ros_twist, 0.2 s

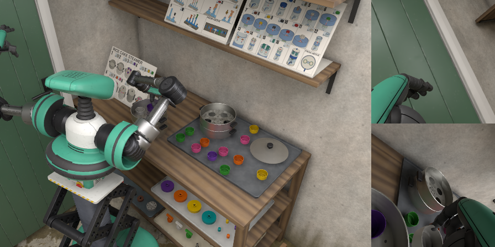R 498 -75 1003, -7 -26 -96, 77 -62 11, 28, tips 14 17 124, 15 74 125, 6 45 63, -10 43 55, -22 42 51. L 149 472 1382, 72 30 -62, -44 -49 -75, 96, tips 15 12 123, 21 -106 124, 4 -106 125, -13 -107 122, -28 -104 102. Base. Camera -699 -896 2052, 68 38 -63, 49 -87 0

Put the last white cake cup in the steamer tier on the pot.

right_twist: {linear: {x: -0.036, y: 0.166, z: -0.065}, angular: {x: 0.03, y: -0.01, z: 0.35}}
right_gripper: {position: 0.012}
right_thumb: {thumb_x: 0.000, thumb_y: 0.000, thumb_z: 0.000}
right_index: {index_x: 0.000, index_y: 0.000, index_z: 0.000}
right_middle: {middle_x: 0.000, middle_y: 0.000, middle_z: 0.000}
right_ring: {ring_x: 0.000, ring_y: 0.000, ring_z: 0.000}
right_little: {little_x: 0.000, little_y: 0.000, little_z: 0.000}
left_twist: {linear: {x: 0.000, y: 0.000, z: 0.000}, angular: {x: 0.00, y: 0.00, z: 0.00}}
left_gripper: {position: 0.096}
left_thumb: {thumb_x: 0.000, thumb_y: 0.000, thumb_z: 0.000}
left_index: {index_x: 0.000, index_y: 0.000, index_z: 0.000}
left_middle: {middle_x: 0.000, middle_y: 0.000, middle_z: 0.000}
left_ring: {ring_x: 0.000, ring_y: 0.000, ring_z: 0.000}
left_little: {little_x: 0.000, little_y: 0.000, little_z: 0.000}
cmd_vel: {linear: {x: 0.000, y: 0.000}, angular: {z: 0.00}}
